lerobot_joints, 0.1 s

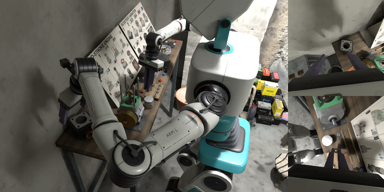R joints 83 45 -86 121 -93 79 6, 381 -107 75, 2 21 -98, 93 -35 -6, 14. L joints 107 69 -88 110 -92 83 33, 509 318 231, 42 -7 -90, -17 -99 0, 93. Torso joints 342. Base. Camera 34 773 824, 29 -70 -65, -92 -39 0
{"right_j1.pos": 83.3, "right_j2.pos": 45.2, "right_j3.pos": -86.1, "right_j4.pos": 120.9, "right_j5.pos": -92.6, "right_j6.pos": 79.4, "right_j7.pos": 6.3, "right_grip.pos": 11, "left_j1.pos": 107.0, "left_j2.pos": 68.5, "left_j3.pos": -88.1, "left_j4.pos": 110.5, "left_j5.pos": -91.6, "left_j6.pos": 82.9, "left_j7.pos": 32.8, "left_grip.pos": 72, "t1.pos": 342.1, "forward.pos": 0.0, "left.pos": 0.0, "turn_left.pos": 0.0}

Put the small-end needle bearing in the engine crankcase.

{"right_j1.pos": 78.6, "right_j2.pos": 54.4, "right_j3.pos": -81.3, "right_j4.pos": 123.0, "right_j5.pos": -86.2, "right_j6.pos": 64.3, "right_j7.pos": -7.1, "right_grip.pos": 0, "left_j1.pos": 107.2, "left_j2.pos": 68.4, "left_j3.pos": -88.0, "left_j4.pos": 110.3, "left_j5.pos": -91.5, "left_j6.pos": 83.2, "left_j7.pos": 32.8, "left_grip.pos": 72, "t1.pos": 339.9, "forward.pos": 0.0, "left.pos": 0.0, "turn_left.pos": 0.0}
